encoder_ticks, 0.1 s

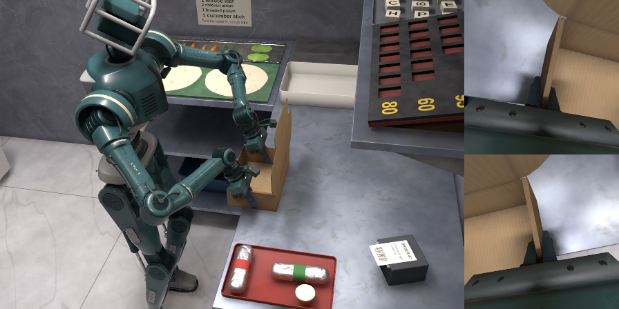R joints 50 36 -75 108 -147 81 -110, 480 -132 910, 45 -1 -89, -2 -100 1, 6. L joints 64 35 -92 104 40 -72 76, 484 115 902, 43 -1 -90, -3 -100 0, 6. Torso joints 491. Base. Camera 769 -1355 2128, -22 75 -62, 97 23 -6
2623,2463,1200,3272,372,2967,793,6,2778,2447,1006,3236,2504,1224,2918,6,491,0,0,2048

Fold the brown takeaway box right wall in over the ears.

2616,2456,1193,3250,370,2948,785,3,2766,2443,998,3221,2492,1241,2920,6,490,0,0,2048
